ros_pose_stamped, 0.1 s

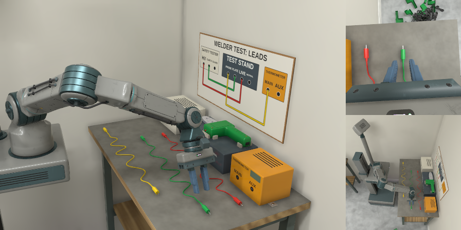R 546 -396 868, 5 -41 -91, -99 -12 0, 27. Base. Camera 114 -1236 1482, 34 87 -36, 93 -36 1
pose: {position: {x: 0.5458, y: -0.3956, z: 0.8675}, orientation: {x: 0.732, y: -0.647, z: 0.159, w: 0.142}}
gripper: {position: 0.0270}
base: {forward: 0.0000, left: 0.0000, turn_left: 0.000}

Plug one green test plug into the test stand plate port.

pose: {position: {x: 0.5467, y: -0.3980, z: 0.8633}, orientation: {x: 0.728, y: -0.651, z: 0.158, w: 0.143}}
